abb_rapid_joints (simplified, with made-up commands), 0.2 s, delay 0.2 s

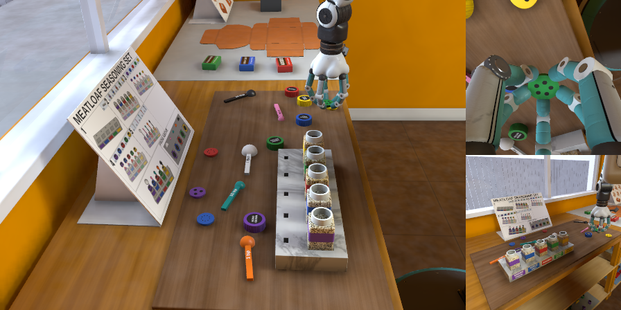R joints 47 61 104 0 15 -137, 384 -349 79, 1 0 -100, 0 100 0, 31, tips 0 -23 144, 22 -7 144, 14 19 144, -14 19 144, -22 -7 144. Torso joints 887. Base. Camera 671 837 660, -1 -85 -53, -100 4 -4
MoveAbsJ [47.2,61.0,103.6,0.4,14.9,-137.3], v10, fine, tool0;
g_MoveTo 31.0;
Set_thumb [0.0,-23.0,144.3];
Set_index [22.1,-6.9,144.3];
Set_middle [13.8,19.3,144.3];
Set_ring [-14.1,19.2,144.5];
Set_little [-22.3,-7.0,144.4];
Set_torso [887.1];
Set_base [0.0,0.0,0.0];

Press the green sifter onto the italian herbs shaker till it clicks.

MoveAbsJ [33.8,51.9,115.7,0.3,12.1,-124.0], v400, fine, tool0;
g_MoveTo 16.5;
Set_thumb [0.0,0.4,130.3];
Set_index [-10.8,3.5,120.8];
Set_middle [-6.5,-8.1,121.7];
Set_ring [6.4,-9.1,120.9];
Set_little [10.6,3.4,120.9];
